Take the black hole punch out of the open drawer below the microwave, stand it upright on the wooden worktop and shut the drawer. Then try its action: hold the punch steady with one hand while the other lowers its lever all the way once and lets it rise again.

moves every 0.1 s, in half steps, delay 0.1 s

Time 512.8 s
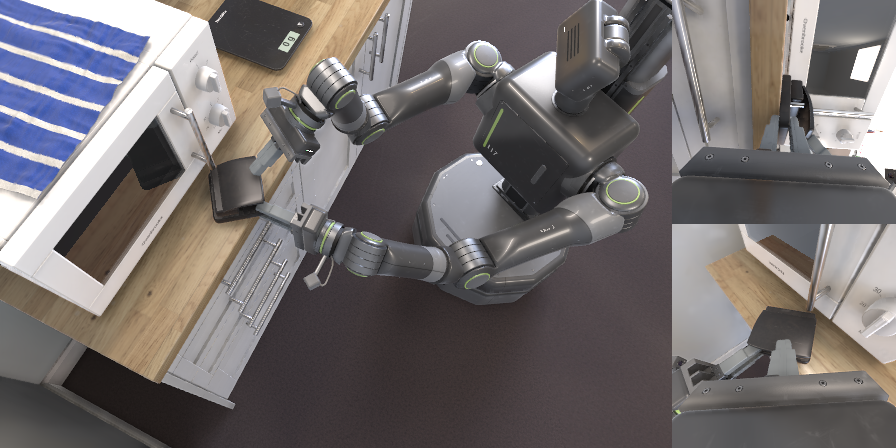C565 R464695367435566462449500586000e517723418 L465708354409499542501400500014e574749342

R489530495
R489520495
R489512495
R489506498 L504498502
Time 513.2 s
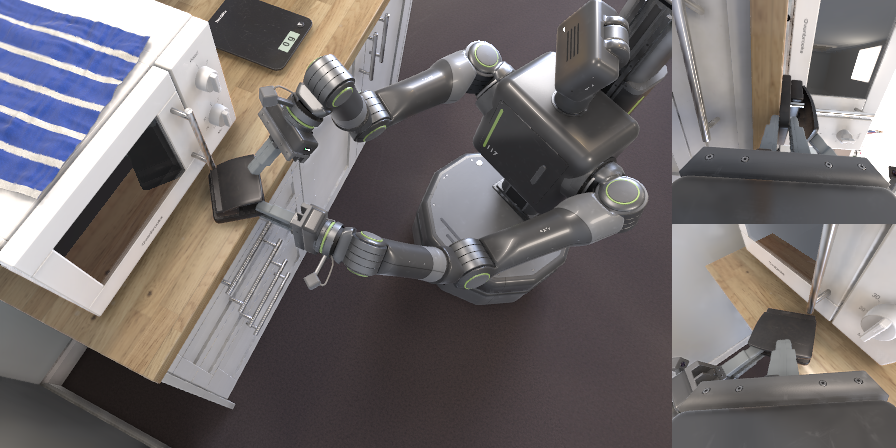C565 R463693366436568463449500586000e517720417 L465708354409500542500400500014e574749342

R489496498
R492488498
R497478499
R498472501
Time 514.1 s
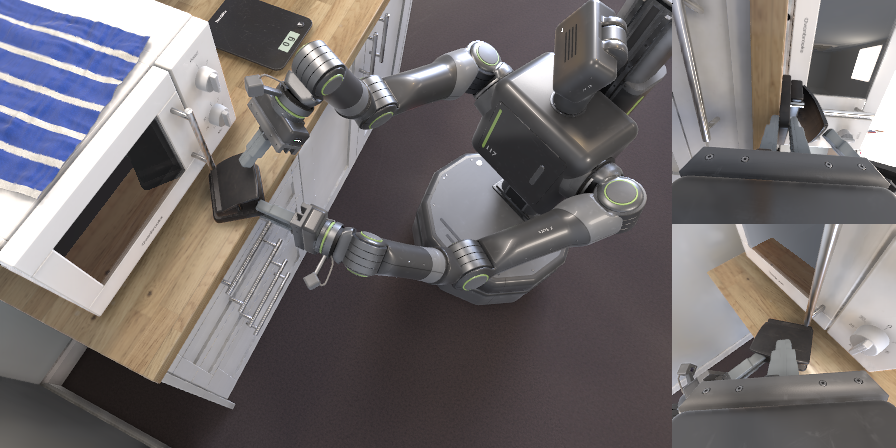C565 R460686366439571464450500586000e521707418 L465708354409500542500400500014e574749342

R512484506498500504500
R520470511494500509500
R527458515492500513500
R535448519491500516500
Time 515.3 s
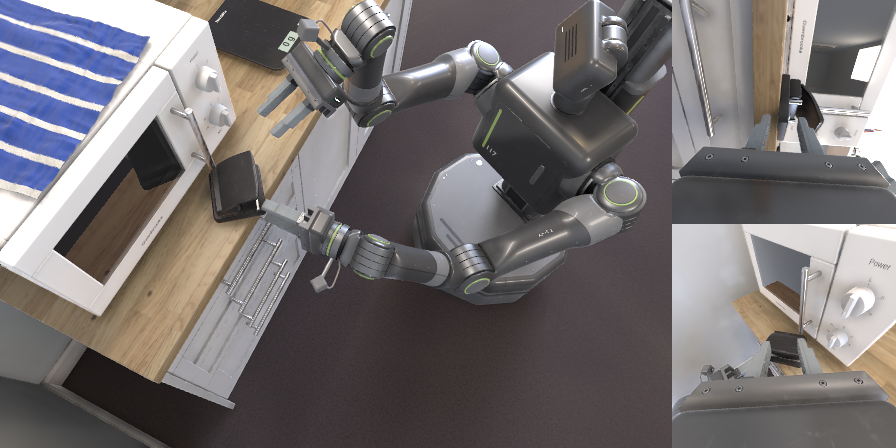C565 R472667373426552457449500586038e520707419 L469707352409500542500400500038e575752341

L562498452
L561494441
L559494435
L557496434
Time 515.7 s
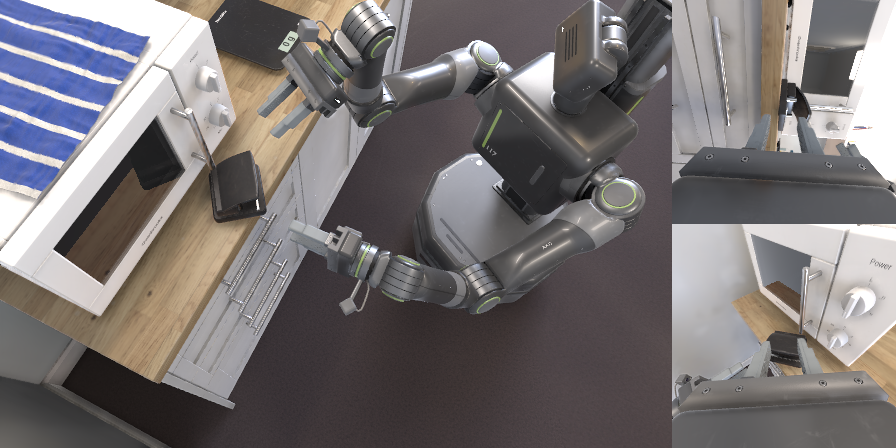C565 R473667373426552457449500586038e520707419 L484707339409500542500400500038e583759329

L549496444
L538496459
R501498502 L521496478
hold
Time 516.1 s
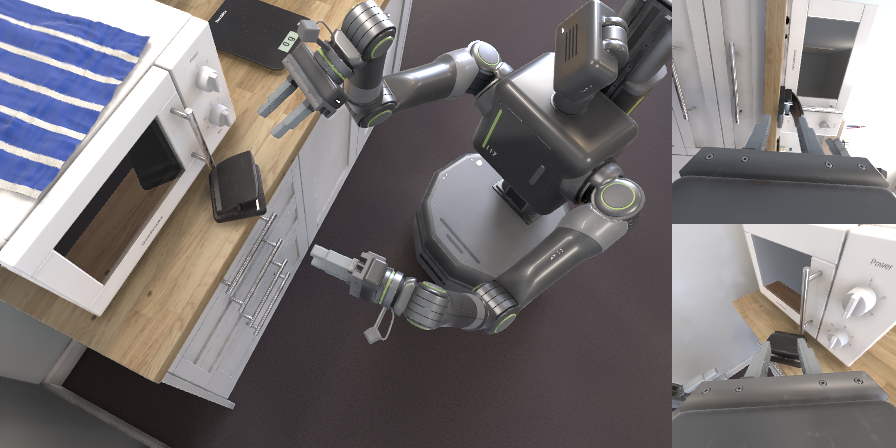C565 R473667372426552457449500586038e520707419 L492707330409500542500400500038e588760322

hold
hold
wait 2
L500500500
hold
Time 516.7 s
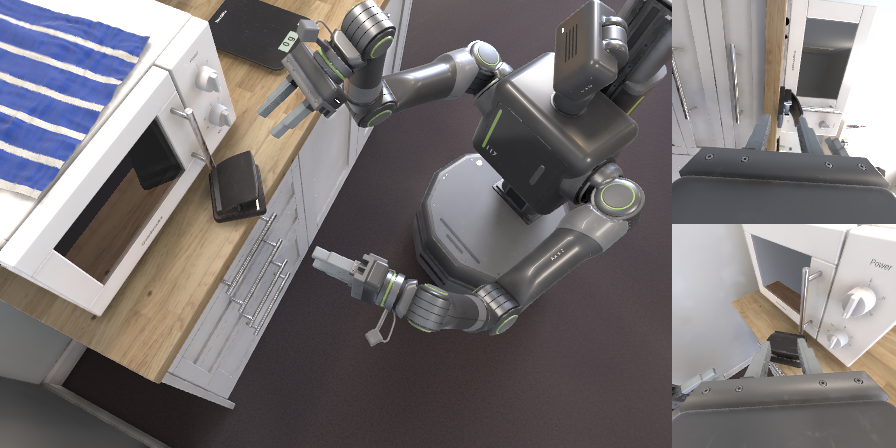C565 R472667373426552457449500586038e520707419 L492707329409500542500400500038e589760321

hold
hold
hold
hold
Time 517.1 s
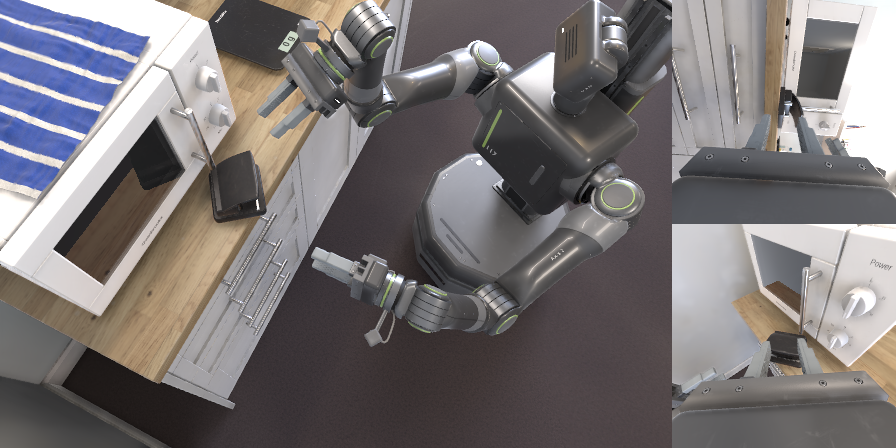C565 R472667373426552457449500586038e520707419 L492707329409500542500400500038e589760321

hold
hold
hold
hold
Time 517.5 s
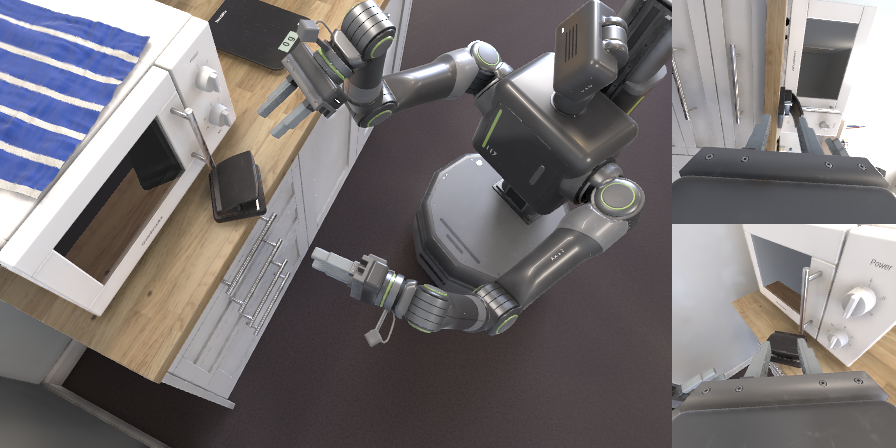C565 R472667373426552457449500586038e520707419 L492707329409500542500400500038e588760321

done
